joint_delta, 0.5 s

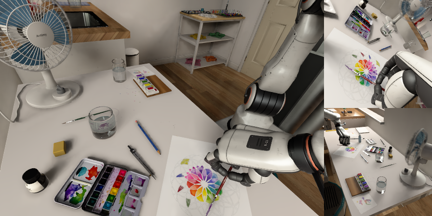R joints -43 0 117 -65 105 76, 402 151 37, -19 -10 -98, 47 -88 0, 0, tips 24 56 155, 27 77 156, 9 64 89, -15 61 80, -31 57 75. Torso joints 241. Base. Camera 686 247 436, -41 -66 -63, -87 48 7

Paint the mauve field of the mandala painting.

R498491503497510493500t502505497i501495497r501500500l501500500 B500500500
